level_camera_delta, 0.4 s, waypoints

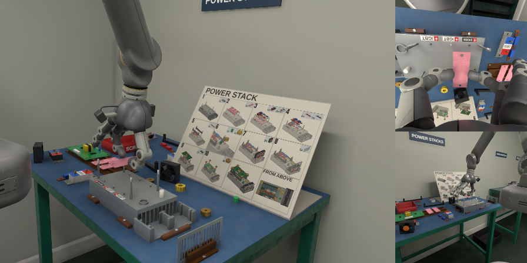R -171 282 795, -13 98 13, -69 -19 70, 27, tips 0 -26 158, 30 115 164, 0 24 160, -30 115 164. Base. Camera 391, 1 24 97, 100 -6 0

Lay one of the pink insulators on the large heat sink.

R508534478500500501499t500500499i500500499m500499500r500500499 B500500500
